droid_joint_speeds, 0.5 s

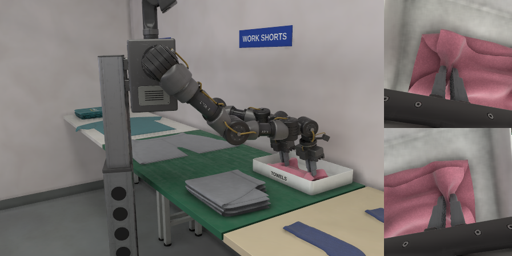R joints 41 -7 -2 52 3 -81 -19, 693 -164 48, 20 8 -98, 37 -93 0, 9. L joints 44 -16 -32 45 -8 -83 65, 634 -19 47, 21 8 -97, 37 -93 0, 9. Torso joints 839. Base. Camera 1 -1516 566, 13 97 -21, 99 -14 -3

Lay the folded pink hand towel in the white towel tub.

[0.00, 0.00, 0.00, -0.01, 0.01, 0.01, -0.01, 0.94, 0.00, 0.00, 0.00, -0.02, 0.00, 0.01, 0.00, 0.95, -0.001, 0.000, 0.000, 0.000]
